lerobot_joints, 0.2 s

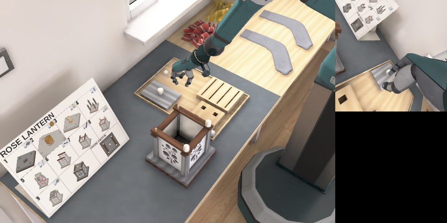R joints 67 55 99 -11 0, 304 -544 148, -1 1 -100, 39 -92 -1, 15, tips 15 26 124, 15 68 126, 6 44 74. Torso joints 780. Base. Camera 1123 52 1197, -49 -40 -77, -63 78 -1
{"j1.pos": 67.3, "j2.pos": 55.4, "j3.pos": 99.5, "j4.pos": -11.4, "j5.pos": -0.4, "grip.pos": 15, "thumb_x.pos": 15.1, "thumb_y.pos": 25.9, "thumb_z.pos": 124.4, "index_x.pos": 15.3, "index_y.pos": 67.6, "index_z.pos": 125.6, "middle_x.pos": 6.4, "middle_y.pos": 43.9, "middle_z.pos": 74.3, "t1.pos": 779.6, "forward.pos": 0.0, "left.pos": 0.0, "turn_left.pos": 0.0}

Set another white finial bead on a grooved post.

{"j1.pos": 71.3, "j2.pos": 60.8, "j3.pos": 91.4, "j4.pos": -9.2, "j5.pos": -0.2, "grip.pos": 15, "thumb_x.pos": 14.9, "thumb_y.pos": 26.1, "thumb_z.pos": 124.6, "index_x.pos": 15.2, "index_y.pos": 68.3, "index_z.pos": 125.6, "middle_x.pos": 6.3, "middle_y.pos": 43.8, "middle_z.pos": 74.4, "t1.pos": 779.6, "forward.pos": 0.0, "left.pos": 0.0, "turn_left.pos": 0.0}
